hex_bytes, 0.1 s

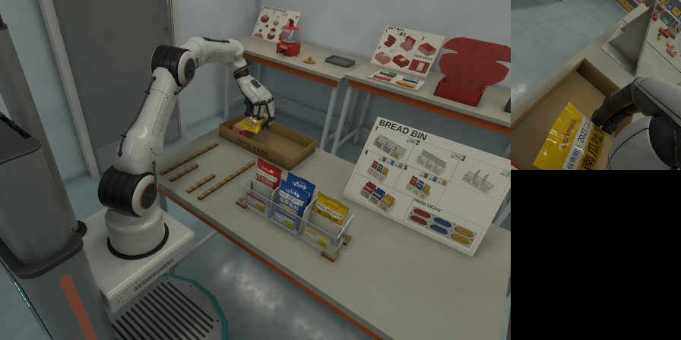R 54 621 1206, -1 100 0, 84 1 -54, 57, tips 21 26 177, 34 104 178, 9 105 179, -14 57 92, -30 55 83. Base. Camera 723, 4 59 81, 100 -7 0

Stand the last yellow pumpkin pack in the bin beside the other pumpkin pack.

78877A7EC80580B71AB10800800800800800800800800800800800800800800800800800800
